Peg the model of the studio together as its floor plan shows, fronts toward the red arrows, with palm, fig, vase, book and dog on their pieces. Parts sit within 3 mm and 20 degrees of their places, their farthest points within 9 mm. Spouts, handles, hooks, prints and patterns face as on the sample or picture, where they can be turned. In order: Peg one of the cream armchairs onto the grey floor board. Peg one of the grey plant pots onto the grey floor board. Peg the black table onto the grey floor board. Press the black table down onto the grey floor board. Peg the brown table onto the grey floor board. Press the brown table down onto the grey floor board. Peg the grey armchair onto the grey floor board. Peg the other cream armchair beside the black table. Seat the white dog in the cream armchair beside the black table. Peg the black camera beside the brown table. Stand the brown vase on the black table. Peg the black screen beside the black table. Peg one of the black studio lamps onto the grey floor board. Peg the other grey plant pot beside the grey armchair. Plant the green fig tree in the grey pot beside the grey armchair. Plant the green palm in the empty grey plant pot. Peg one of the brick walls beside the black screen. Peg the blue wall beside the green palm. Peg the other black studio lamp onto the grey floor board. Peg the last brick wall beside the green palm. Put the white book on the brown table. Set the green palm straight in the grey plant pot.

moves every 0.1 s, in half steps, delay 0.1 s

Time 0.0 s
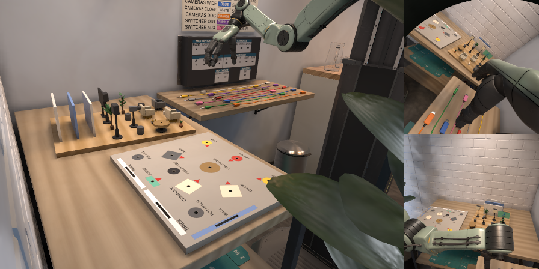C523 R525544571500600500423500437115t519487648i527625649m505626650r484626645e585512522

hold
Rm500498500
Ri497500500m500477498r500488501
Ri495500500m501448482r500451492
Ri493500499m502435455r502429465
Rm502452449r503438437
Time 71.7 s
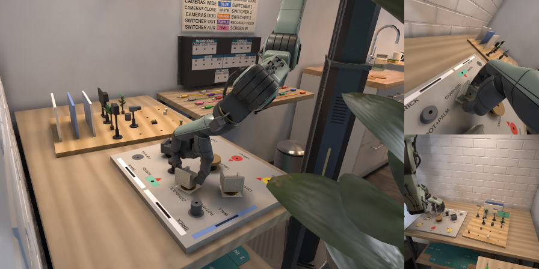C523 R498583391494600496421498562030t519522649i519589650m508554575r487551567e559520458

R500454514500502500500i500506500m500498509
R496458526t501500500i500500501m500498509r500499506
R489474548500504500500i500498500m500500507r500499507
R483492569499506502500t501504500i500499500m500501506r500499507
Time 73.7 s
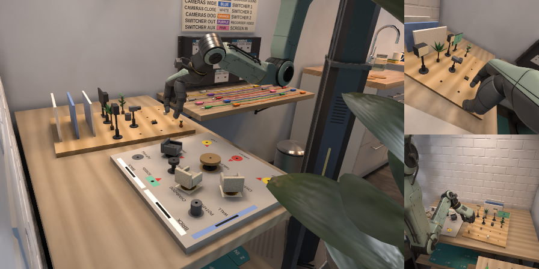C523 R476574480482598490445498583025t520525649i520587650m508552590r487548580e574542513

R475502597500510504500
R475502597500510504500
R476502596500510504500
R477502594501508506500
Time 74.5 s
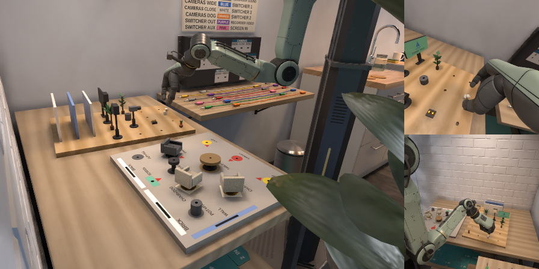C523 R466576517476597490455498589025t520525649i520587650m508552590r487548580e579543517

R499518502
R501508498
hold
hold
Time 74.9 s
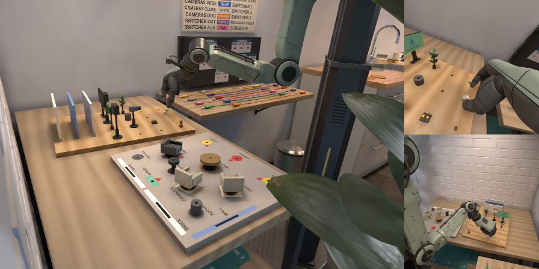C523 R466579518476597491456497590025t520525649i520587650m508552590r487548580e579543517

R498518499t500503500i500498500
R498534499t500506500i500494500
R501534498t500509500i501491500
R501522498t499505500i500494500
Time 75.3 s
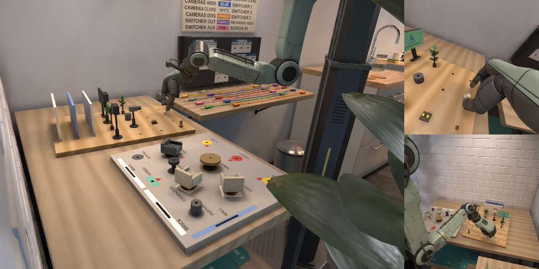C523 R466584518476597491456497590020t520529649i520584650m508552590r487548580e580543518

R502510501t499504500i500494500
Rt500504500i500496500
Rt500501499i500497499
R498500499t501506498i501493498m500500498r500500498
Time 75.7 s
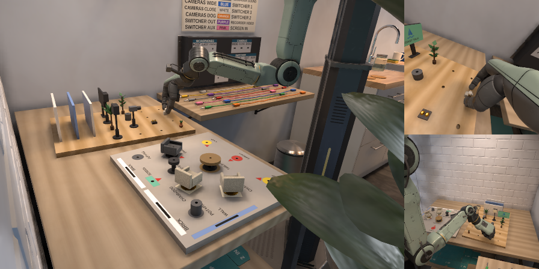C523 R466586518476597491456497590010t519535649i521576650m508552590r487548580e580543518

Rt500502500i500496500m499500500r500500499
Rt500502501r500501500
Rt500501501i500499501m500500501r500500501
Rt500504500i501495500
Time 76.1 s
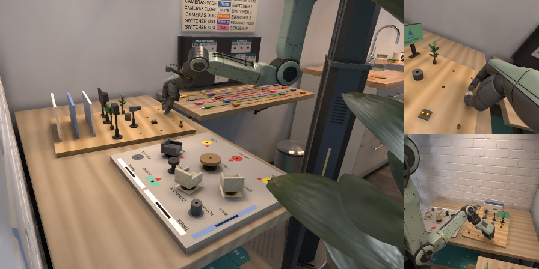C523 R466586518476597491456497590006t520537649i521572650m507552589r487549579e580543518

Rt500505500
Rt500501500i500499500
Rt501506498i501494498m500500499r500500499
Rt501512496i502488495m500500496r500500496
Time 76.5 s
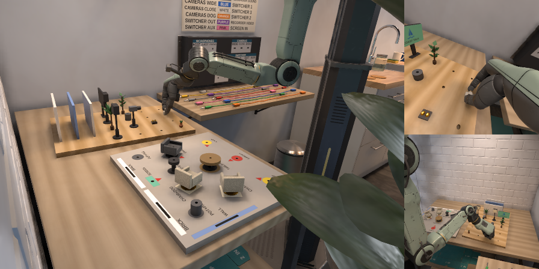C523 R466586518476597491456497590004t520539649i521571651m508552589r487548580e580543518

Rt501516495i502484494
R500496500m500500496r500500496
R502480497m500500496r500500497
R504464490m500500496r500500497
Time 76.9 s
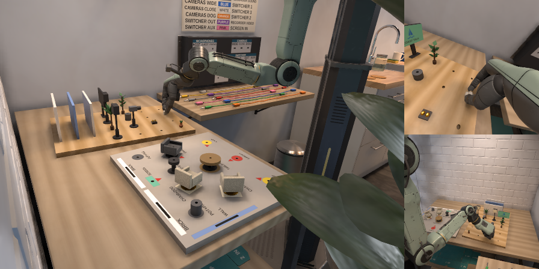C523 R466585518476597491456497590002t519540648i521569650m508553585r487548575e580543518

R507464469500498500500t502515495m500500496r500500497
R513474445500496500500m500500496r500501497
R520484418500494500500
R524488404500492500500m500500497r500501497
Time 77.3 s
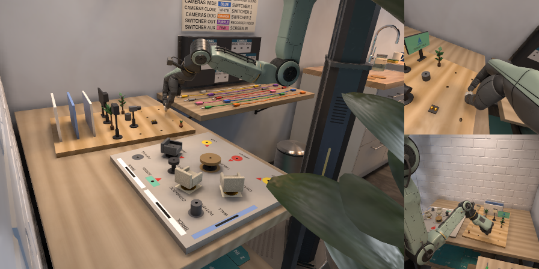C523 R468578509475596491454497589002t519540648i521570650m508553580r487549572e579543517

R525490398500492500500m500500497r500501497
R526490396498492499500
R526488396498492499500t503515496m500501498r500501498
R526488396498490499500
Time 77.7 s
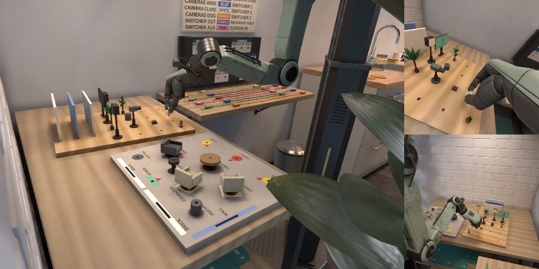C523 R474576487475596490449496586002t519540648i521570650m508553577r486550568e576543514

R526490396499488497500
R525490395499488497500
R525488395498490499500
R526488396498490499500
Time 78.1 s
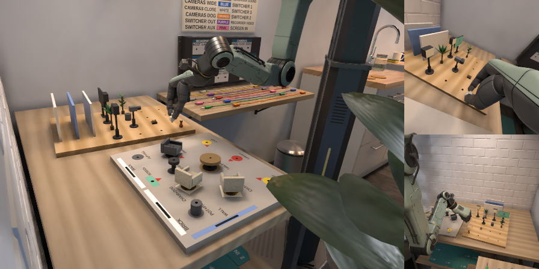C523 R480573464477597489443496582002t520540648i521570650m508554576r486551568e572542507

R528488395498488499500
R526490396497488498500
R526490396498490499500
R526488396498490499500
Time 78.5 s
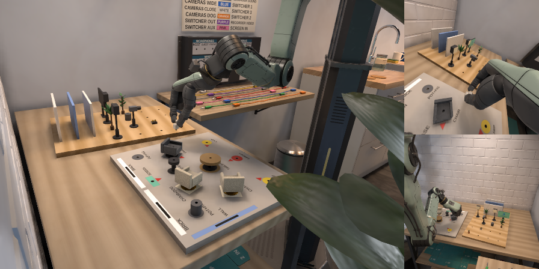C523 R486571441478596486436496577002t520540649i521570650m508554576r486551567e568539495

R525488395498490499500
R525488398499490497500
R525488398499490497500
R525488398498492499500
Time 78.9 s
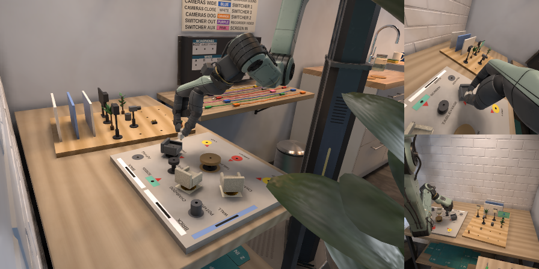C523 R492568418479597485431496572002t520540649i521570650m508554576r486551567e565534481

R526488401497492501500
R525494407498492499500
R519512427498494499500
R512530451
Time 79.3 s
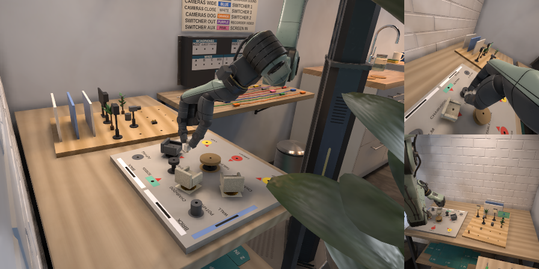C523 R498567397480597484427497569002t520540649i521570650m508554576r486551567e564527467

R506540475
R503538492
R500524500
R501508503500498500500
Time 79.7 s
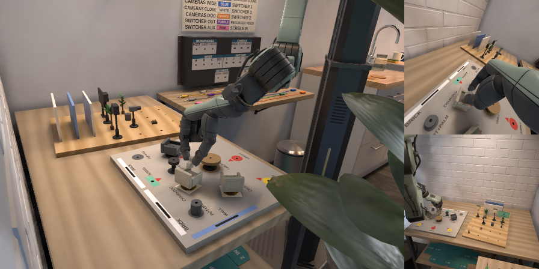C523 R499575392480597483427497568002t520540649i521570650m508554576r486551567e564526465

R501502503
R500500500
hold
hold
hold
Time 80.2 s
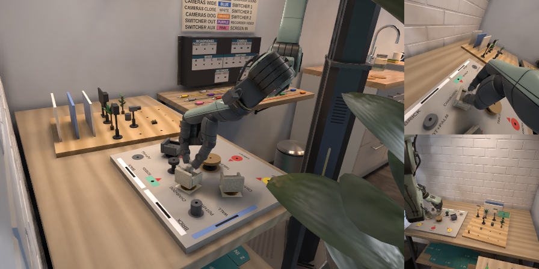C523 R499576392480597483426497568002t520540649i521570650m508554576r486551567e564526465

R500504500497500498500
R500510500496498495500
R499514502
R500514500
R500512500
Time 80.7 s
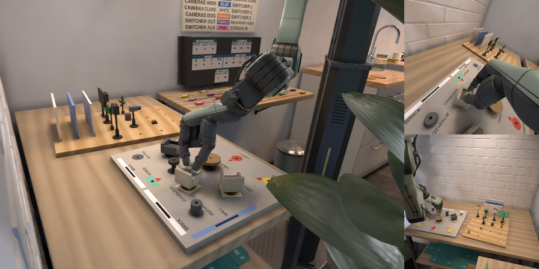C523 R499578392483597481426500567002t520540648i521570650m508554576r486551567e564527466

R500512500
R500512500
R500510500
hold
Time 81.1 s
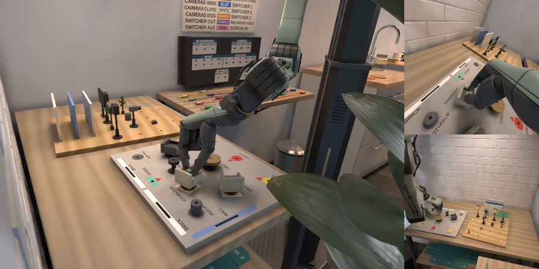C523 R499579392482597481426500567002t520540648i521570650m508554576r486551567e564526466

R501510498
hold
R502510501
hold
R501512498
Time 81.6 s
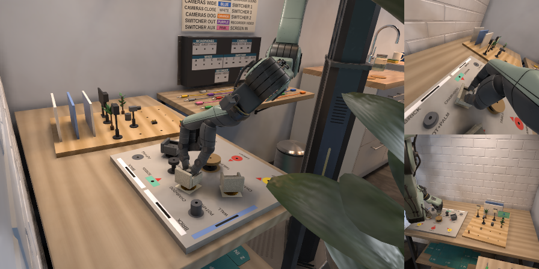C523 R499579392482596481426500567002t520541648i521570650m508554576r486551567e564527466

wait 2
R500508500t501511497i502489497r500501500
R500506500t500504499i500496499
R501504498t500499500i500501500r500499500
R503502499r500499500
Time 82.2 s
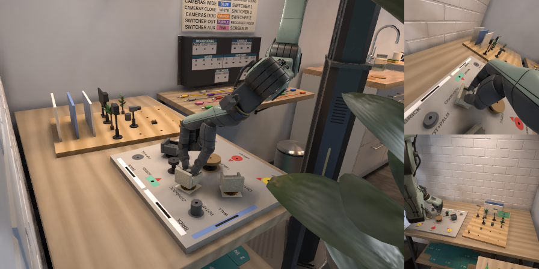C523 R499579392482597481426500567003t520540649i521571650m508554576r486552567e564527466

R500500500t500499500
R500496500t500499500i500500499
R499480502t500497500i499502500
R497462505t500498500m500500501r500500501
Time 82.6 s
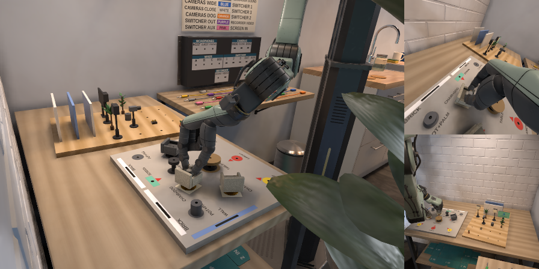C523 R499579392483597481426500567005t520539649i521572650m508554576r486550567e564527466

R486464522500502500500t500496500i499505500m500500502r500500502
R475478541503504499500t500494500i499507500m500501505r500499506
R459488562504506498500m500500506r500498507
R450490577505508496500m500498509r500498508
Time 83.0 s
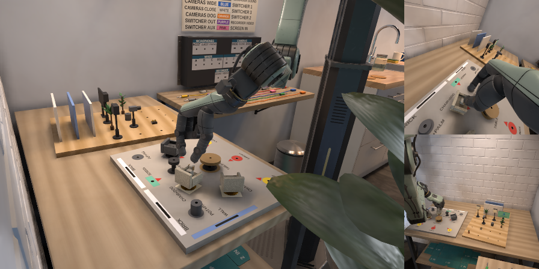C523 R495572398483597482427499568014t520533649i520578650m508554579r487550571e562529470

R444490587507510497500m500499507r500499506
R444490587507510497500m500500503r500500504
R444490587508512495500m499500503
R442490586508512495500r500500501
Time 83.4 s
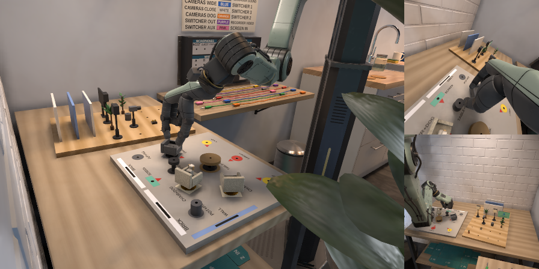C523 R483570417485598488432499573016t520531649i520581650m508553587r487548579e558531478

R441490588508512495500m500500502r500500501
R443490589508514495500m500500501
R443490589508514495500m500500501
R444490587508514495500
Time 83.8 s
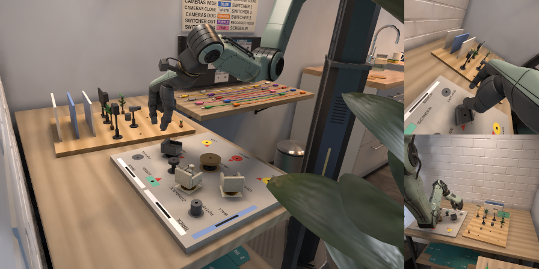C523 R470568437488599494439498579016t520531649i520581650m508552589r487548580e552532483

R444490587508512495500
R442490586506512494500
R441488588506512494500
R443488589506512494500
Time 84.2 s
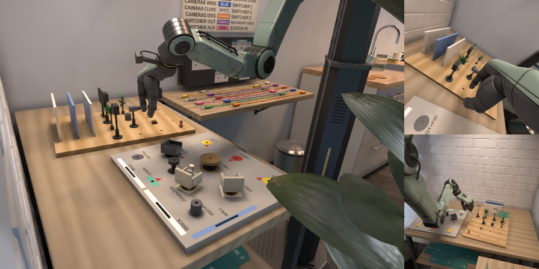C523 R457566456493600499447497585016t520531649i520581650m508552589r487548580e544530487

R444490587506510494500
R447490582505508496500
R454492570506508499500
R466498554
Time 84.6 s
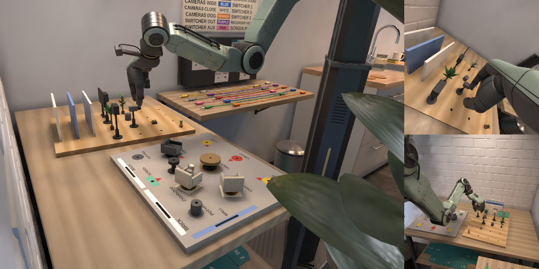C523 R445563475497600503453496588016t520531649i520581650m508552589r487548580e536528492

R479510530502502501500
R493522512
R498518503
R500508500
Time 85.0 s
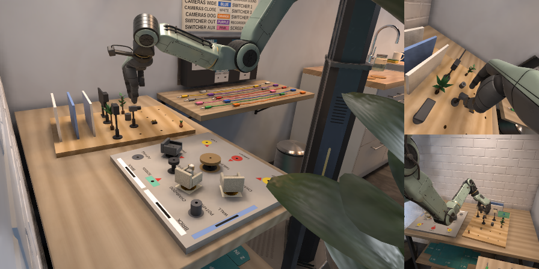C523 R441566481498600504454495589016t520531649i520581650m508552589r487548580e535528493

R500502500500500500500
hold
hold
hold
R500518500t499503500i500497500
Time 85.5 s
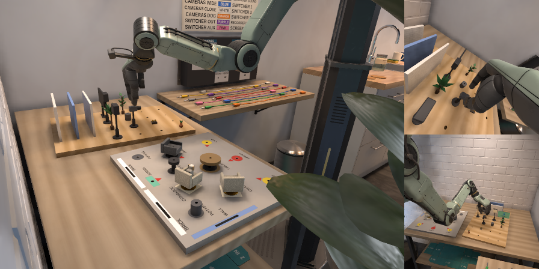C523 R441567481498600504454495589016t520531649i520581650m508552589r487548580e535528493

R500536500t500503499i501496499
R500536500t500508498i501491498m500500498r500500498
R500524500t500501500i500497500m500500501r500500501
R502512501t500501501i500498501m500500501r500500501
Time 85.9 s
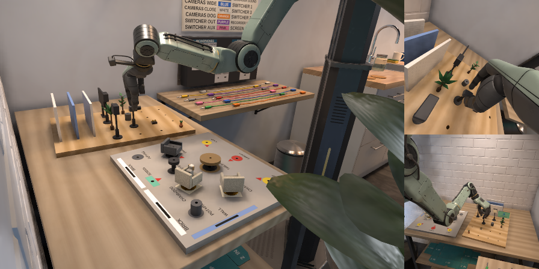C523 R441573481498600504455495589008t520536647i521575649m508552588r487548579e536528494

Rt500500501i500501501r500500501
Rt500501500i500498499
Rt500507499i501492498m500500497r500500497
Rt500502500i500497500m500501500r500500499
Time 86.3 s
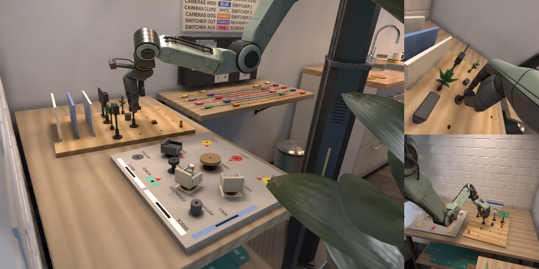C523 R441574481498600504454495589007t520536648i521574649m508552590r487548580e536529494

Rt500503501r500500501
Rt500501500i500501500m500500501r500500501
Rt501507498i501494498m500500497r500500498
Rt501512496i502488496r500500496
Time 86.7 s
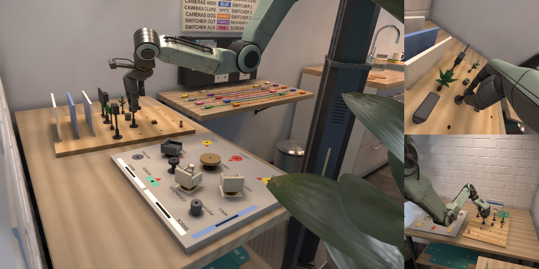C523 R441574481498600504454495589004t520539649i521572650m508553589r487548580e536529494

R500498500t501512496i502488496m500500496
R503484499500498500500t501513496i502487496m500500496r500500496
R508470495500494500500m500500496
R523476486500484500500m500500496r500500497
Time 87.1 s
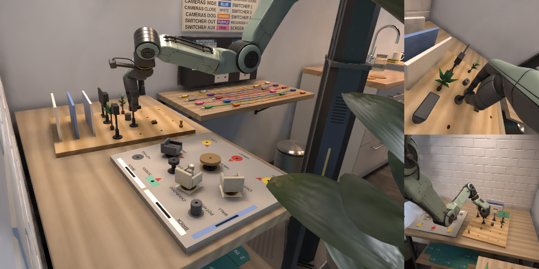C523 R442572481497600504453495588002t520541648i522571649m508553584r487548575e537529494

R540490478500474500500m500500496r500501497
R546496475500468500500m500500496r500501497
R545498476500464500500
R541498476500464500500m500500497r500501497
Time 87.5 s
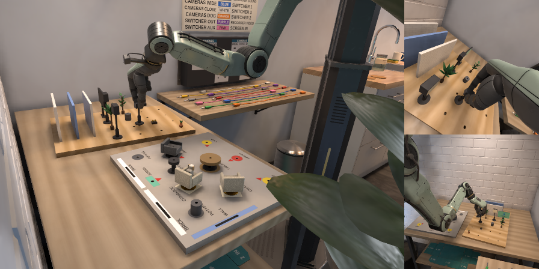C523 R450569476496600504437495577002t520541648i522570649m508553579r487549571e548535497

R538500477500464500500
R536500480500466500500m500501497r500501498
R536500480498466499500r500502498
R536498480498464499500
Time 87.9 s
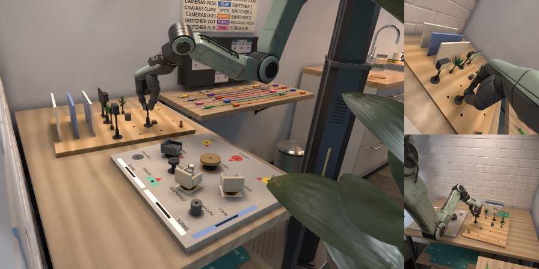C523 R458569472495600503418495557002t520541648i522570649m508554576r486550568e558539502

R535498482500464500500
R532500482500466500500
R530500481498466499500
R530498481498464499500
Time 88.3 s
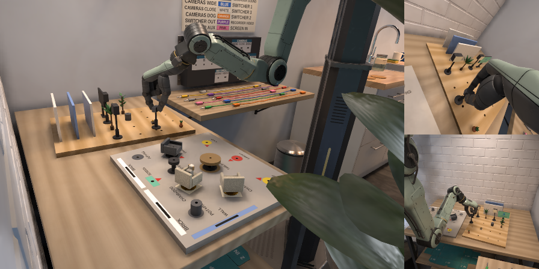C523 R466569467495600502406495533002t520541648i522570649m508554576r486552567e566541507

R531498484500464500500
R531500484500466500500
R529500483498466499500
R529498483498464499500
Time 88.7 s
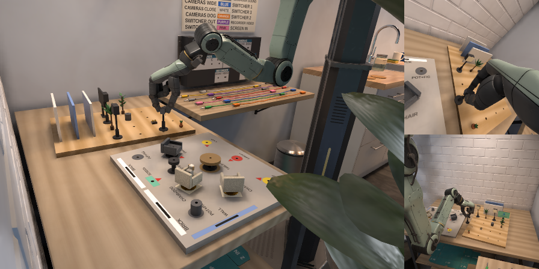C523 R473568463495600501400495507002t520541648i522570649m508554576r486552567e573542512

R528498485500464500500
R528500485500466500500
R528500485498466499500
R528498485498466499500
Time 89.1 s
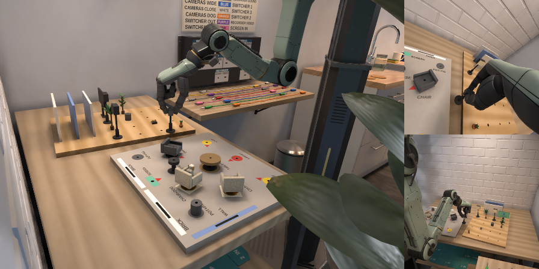C523 R479568460495600499402495480002t520541648i522570649m508554576r486552567e578543515

R527498484500464500500
R527500484500464500500
R528500485498466499500
R528498485498466499500
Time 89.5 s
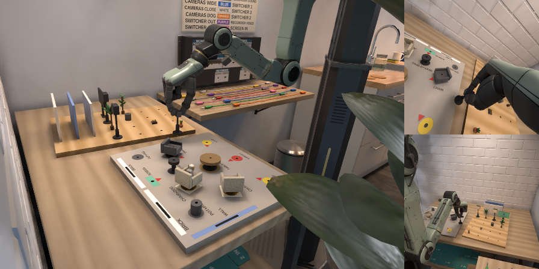C523 R485568456495600498411495454002t520541648i522570649m508554576r486552567e581543518

R528498485498464499500
R528498485500464500500
R527500484500466500500
R528500485499466497500
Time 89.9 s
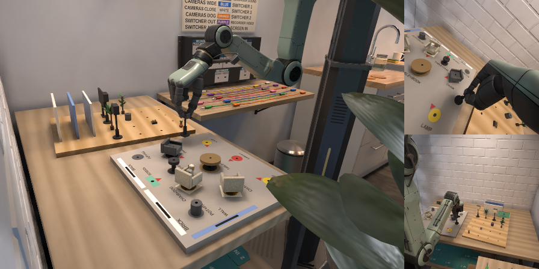C523 R491567452496600497427495432002t520541648i522570649m508554576r486552567e582543518

R528500485499464497500
R527498484500464500500
R529498483500466500500
R529498483498466499500
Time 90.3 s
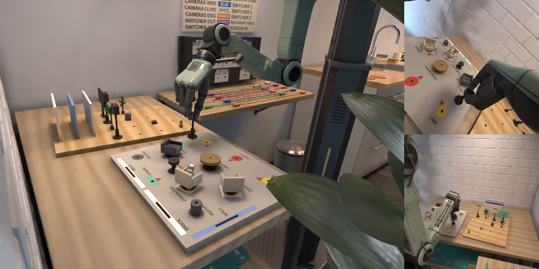C523 R498567449497600496447495415002t520541648i522570649m508554576r486552567e581543518

R529498483498464499500
R529498483499464497500
R529500483501466498500
R529500483500466500500
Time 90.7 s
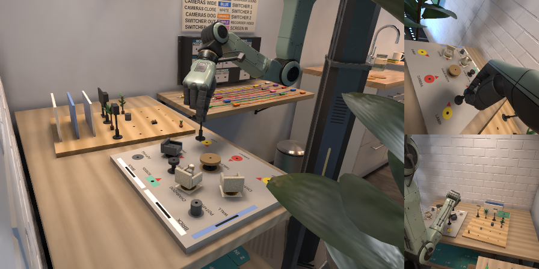C523 R504567445498600495472495404002t520541648i522570649m508554576r486552567e579543516

R530498481498464499500
R532498480499464497500
R533498481501466498500
R533498481500466500500
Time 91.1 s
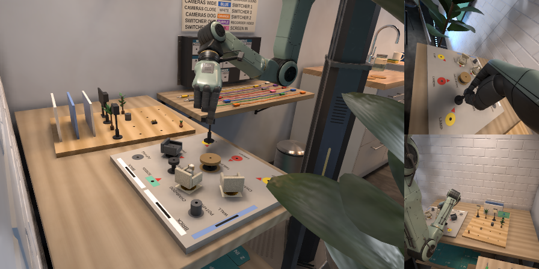C523 R511567441500600495499495400002t520541648i522570649m508554576r486552567e575543514

R533498481500464500500
R536498480499464497500
R538498477499466497500
R539498475500466500500
